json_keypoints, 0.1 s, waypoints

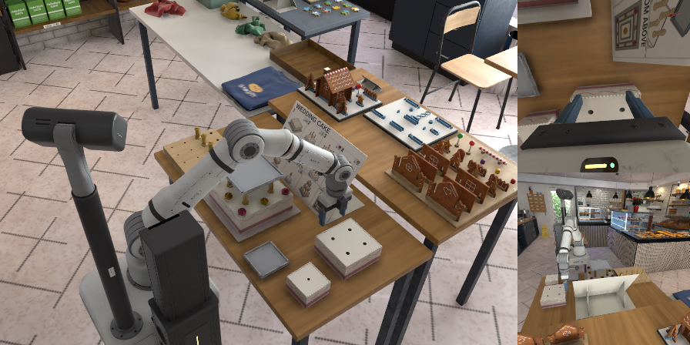R -98 -604 106, 0 -1 -100, -3 -100 1, 80. Base. Camera -897 285 1330, 61 -44 -66, -58 -82 1
{"arm": {"points": [-97.8, -603.6, 225.5, -96.6, -554.1, 105.2, -100.0, -654.5, 105.8]}, "base": [0.0, 0.0, 0.000]}

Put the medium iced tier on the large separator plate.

{"arm": {"points": [-96.7, -601.9, 218.9, -95.6, -552.9, 98.4, -98.9, -653.2, 99.4]}, "base": [-0.1, 0.1, -0.001]}
